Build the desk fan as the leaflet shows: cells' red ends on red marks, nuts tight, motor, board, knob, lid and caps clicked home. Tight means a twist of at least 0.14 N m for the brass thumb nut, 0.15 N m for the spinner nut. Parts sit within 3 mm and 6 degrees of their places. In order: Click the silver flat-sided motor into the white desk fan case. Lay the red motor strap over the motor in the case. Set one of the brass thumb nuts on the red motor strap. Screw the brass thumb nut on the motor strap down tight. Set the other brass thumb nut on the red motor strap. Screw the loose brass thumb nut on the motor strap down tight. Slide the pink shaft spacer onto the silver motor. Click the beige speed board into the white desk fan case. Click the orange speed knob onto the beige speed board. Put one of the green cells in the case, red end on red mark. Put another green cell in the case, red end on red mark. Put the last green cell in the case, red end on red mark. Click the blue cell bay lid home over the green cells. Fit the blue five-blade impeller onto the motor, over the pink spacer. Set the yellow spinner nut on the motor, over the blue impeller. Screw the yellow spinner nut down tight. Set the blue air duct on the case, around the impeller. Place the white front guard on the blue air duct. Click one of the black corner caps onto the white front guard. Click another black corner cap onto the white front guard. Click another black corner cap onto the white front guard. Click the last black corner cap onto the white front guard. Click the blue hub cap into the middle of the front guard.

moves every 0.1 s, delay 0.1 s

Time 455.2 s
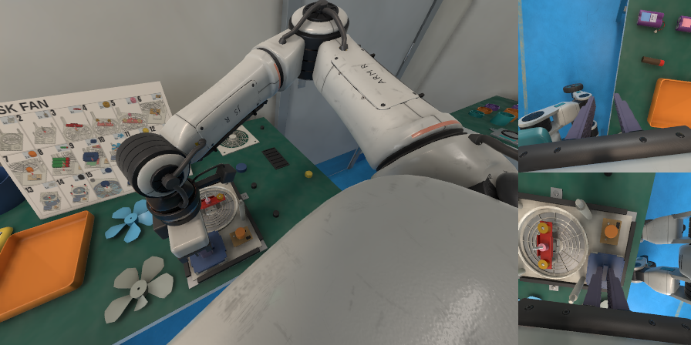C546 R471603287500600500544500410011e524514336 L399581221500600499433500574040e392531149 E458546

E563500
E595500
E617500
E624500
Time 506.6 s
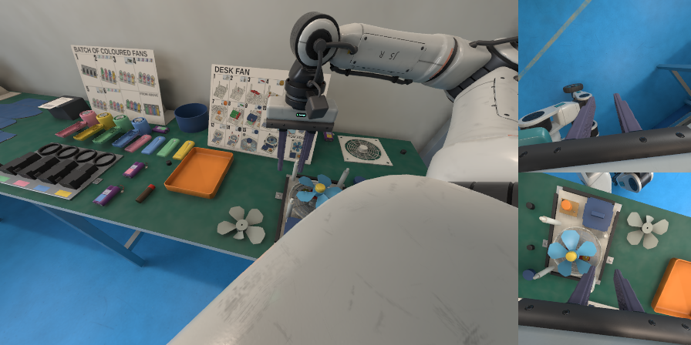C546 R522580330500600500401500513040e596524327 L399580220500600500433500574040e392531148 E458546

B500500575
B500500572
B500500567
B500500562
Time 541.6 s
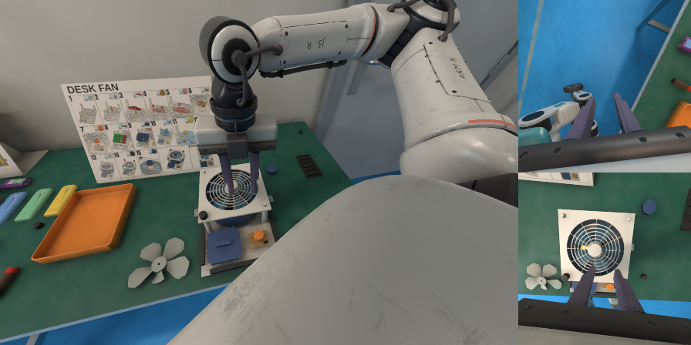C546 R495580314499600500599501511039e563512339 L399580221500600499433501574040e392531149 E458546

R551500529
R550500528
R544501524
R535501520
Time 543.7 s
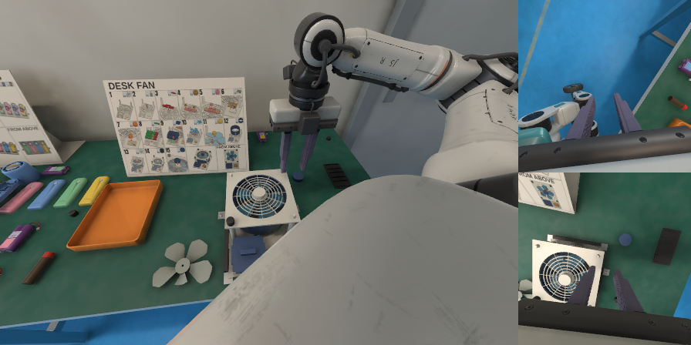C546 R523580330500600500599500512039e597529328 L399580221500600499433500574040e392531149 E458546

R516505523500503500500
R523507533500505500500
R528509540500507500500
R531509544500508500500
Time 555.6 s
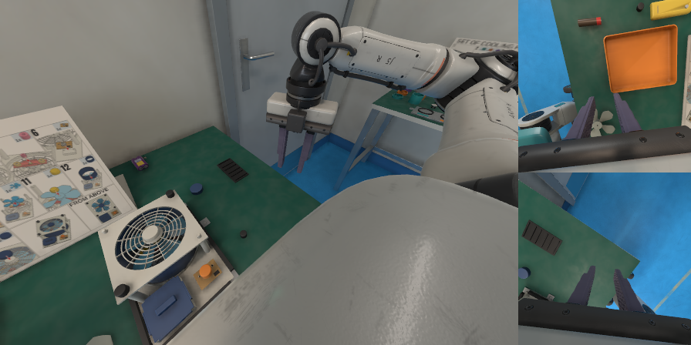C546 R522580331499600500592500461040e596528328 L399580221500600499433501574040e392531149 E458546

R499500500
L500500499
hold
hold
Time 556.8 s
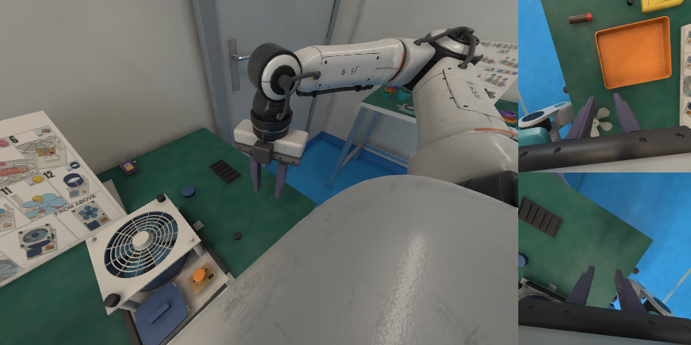C546 R504588315501600500592500461044e576521338 L399580221500600499433500574040e392531149 E458546

R463524464
R473524474
R484522485e472503501
R493514494e488502500
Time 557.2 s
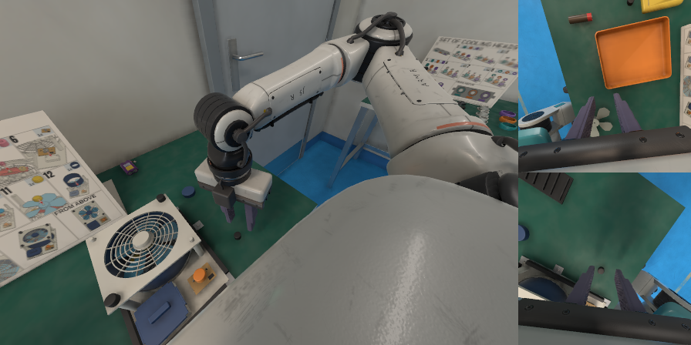C546 R490598300501600500592499461044e550518342 L399580221500600499433500574040e392531149 E458546

hold
hold
R500500500
R500502500500500500488
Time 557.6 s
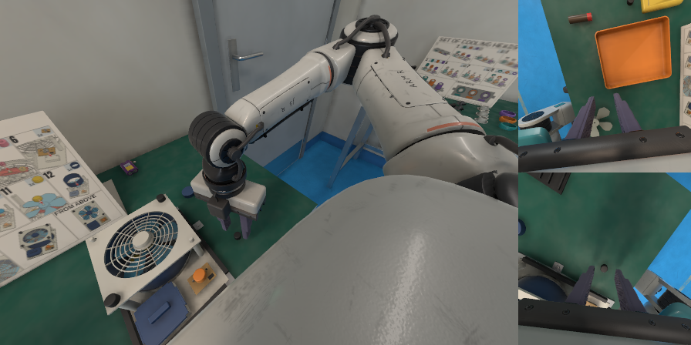C546 R488602298500600500592500461044e547519342 L399580221500600499433500574040e392531149 E458546

R500510500
R499518499
R499519500
R500516500
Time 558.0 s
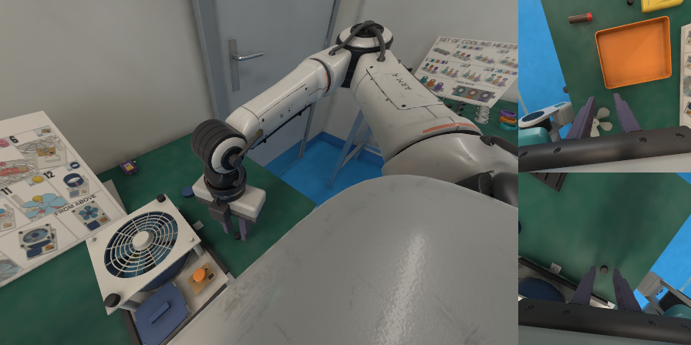C546 R488606298500600500592500461032e546521342 L399580221500600499433500574040e392531149 E458546

R500509500
hold
hold
R500499500500500500468
hold
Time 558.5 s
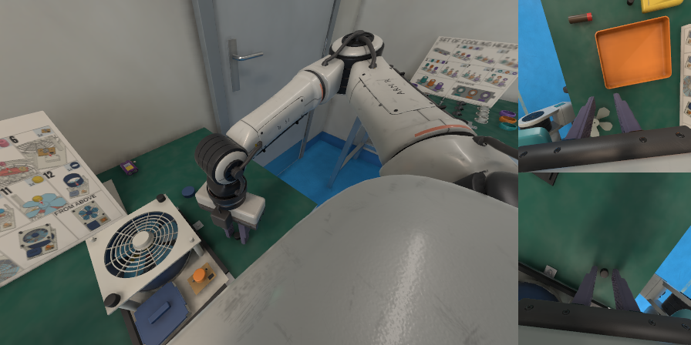C546 R488610298500600500592500461032e545524343 L399580221500600499433500574040e392531149 E458546

hold
hold
hold
hold
E508500
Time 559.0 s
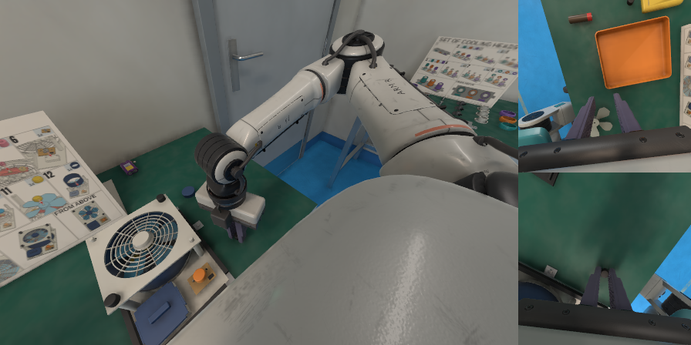C546 R488610298500600500592500461017e545523343 L399580221500600499433500574040e392531149 E458546

E531500
E564500
E597500
E618500
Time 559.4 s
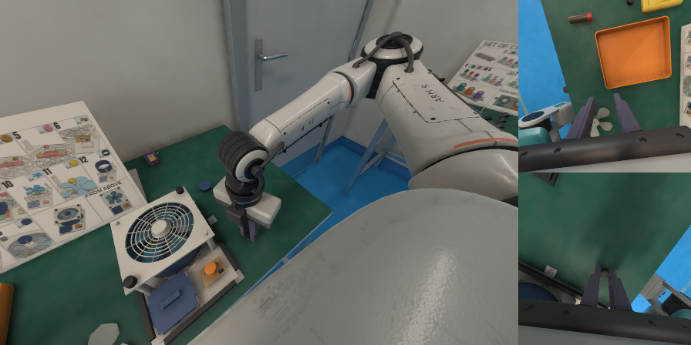C546 R499610300500600500585500447017e563523334 L399580238500600499446500584040e380531168 E467546

E623500
E610500
E582500
hold
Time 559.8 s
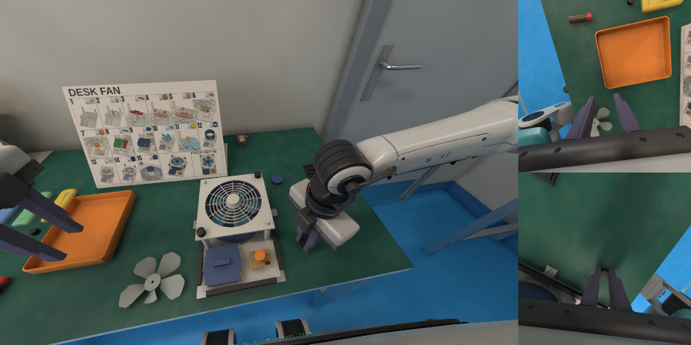C546 R533610292500600500548500412017e606523291 L416580286500600499493500600040e365531234 E496546

hold
hold
hold
hold
hold
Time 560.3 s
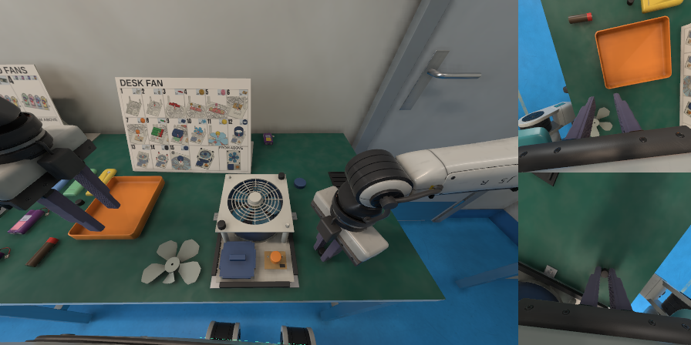C546 R540610288500600500538500407017e612523279 L423580295500600500505500600040e367531250 E503546

hold
R500487500
R499472501
R497460501
R493453502e494475496
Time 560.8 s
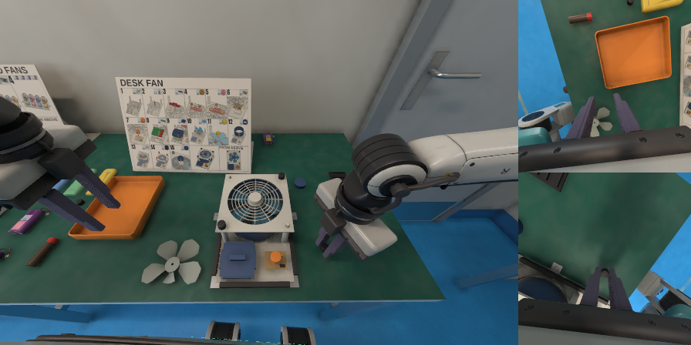C546 R539602288500600500538500407017e613521278 L423580295500600500505500600040e367531250 E503546

R483452505e485472502
R473457508e475474510
R462474511
R457492512
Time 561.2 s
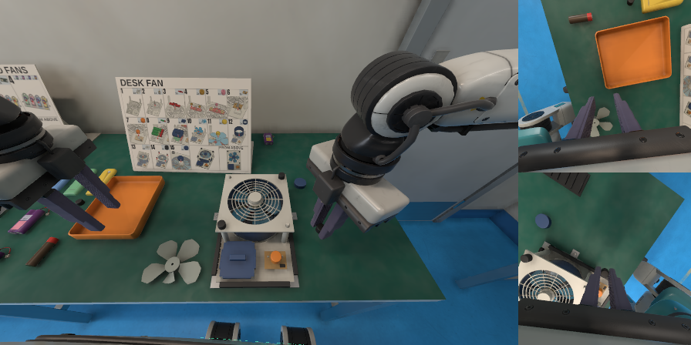C546 R531583291500600500538500407017e607510279 L423580295499600500505500600040e367531250 E503546

R465505510
R477510506
R490508503
hold
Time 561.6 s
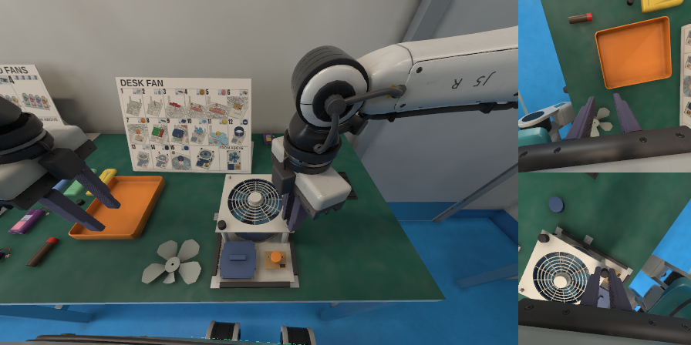C546 R517584294500600499538499407017e592508287 L423581295499600500505500600040e367531250 E503546

R500501500
hold
hold
R499501500
R499502500
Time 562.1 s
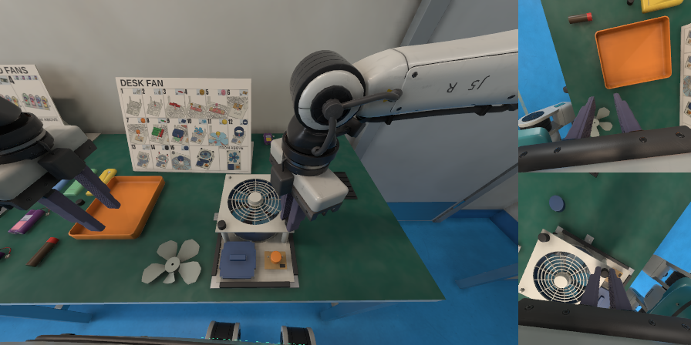C546 R517585295500600500538500407017e592509287 L423581295500600500505500600040e367531250 E503546

R500504500
R500505500
R500505500
R500504500
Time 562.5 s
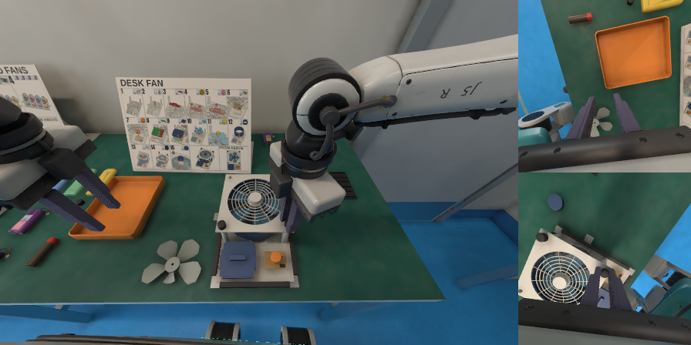C546 R517587295500600500538500407017e591509288 L423580295500600500505500600040e367531250 E503546

R500505500
R500505500
hold
R500500500
hold
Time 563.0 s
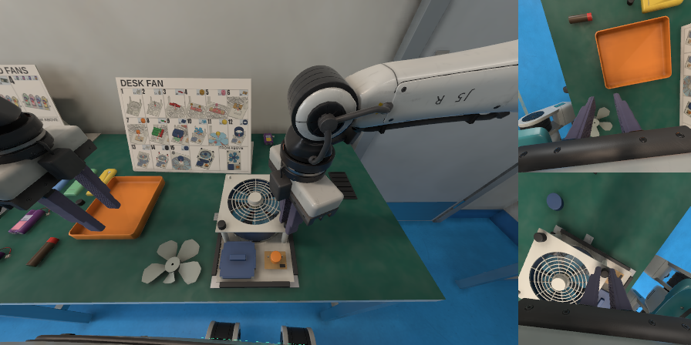C546 R517588295500600500538500407017e591510288 L423581295500600500505500600040e367531250 E503546

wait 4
R500502500
R500504500
R500506500
R500508500
hold
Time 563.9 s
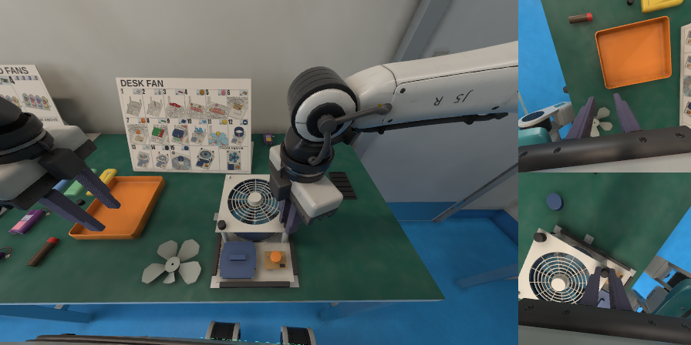C546 R517588295500600500538500407017e591510289 L423581296500600500505500600040e367531250 E503546

hold
E508500
E532500
E565500
E595500
E611500
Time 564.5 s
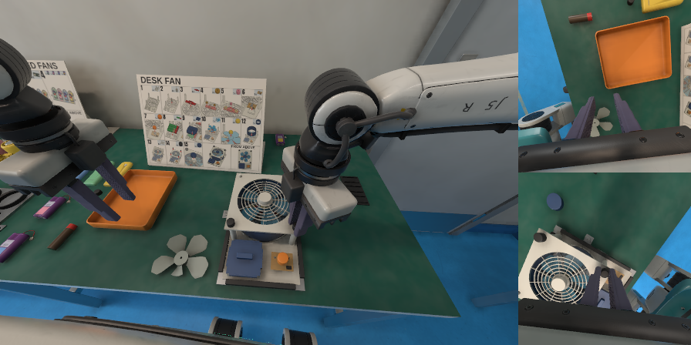C546 R524588293500600500527500404017e597510278 L431581304499600500516500599040e370531265 E510546

E607500
E584500
hold
hold
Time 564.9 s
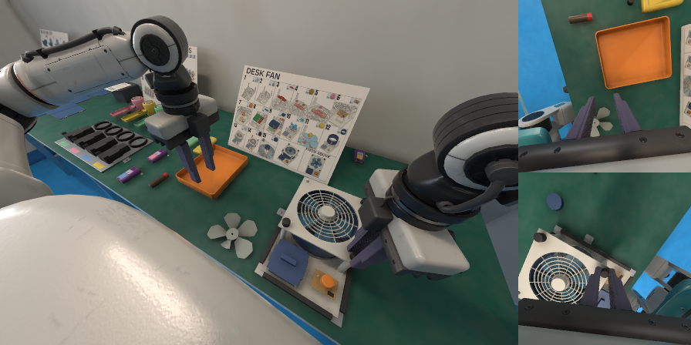C546 R550588276500600500482500402017e609510231 L470581327499600500557500582040e398531319 E535546

hold
hold
hold
hold
hold
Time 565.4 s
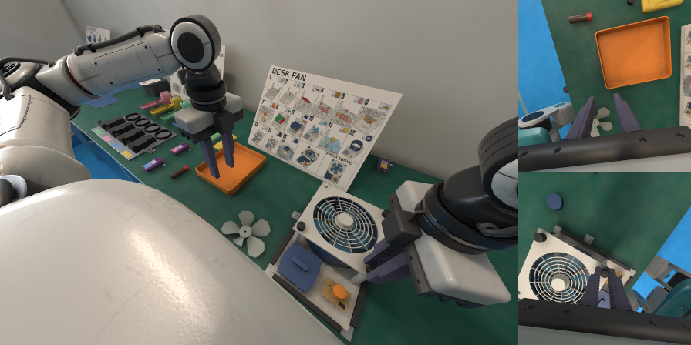C546 R553588272500600500475500403017e608510223 L478580330499600500564500577040e406531327 E540546

R500504500
R500501500500500500511
hold
hold
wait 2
